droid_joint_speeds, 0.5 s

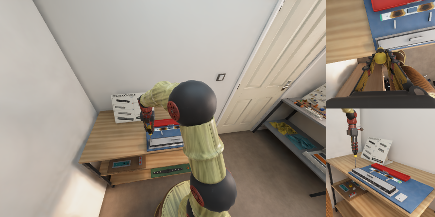R joints -7 12 14 104 0 51 -150, 557 66 229, 0 0 -100, -39 -92 0, 30. Torso joints 252. Camera 55 161 900, 68 -28 -67, -38 -93 0

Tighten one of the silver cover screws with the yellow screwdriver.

[0.00, 0.00, 0.00, 0.00, 0.00, 0.00, 0.00, 1.00, 0.000]
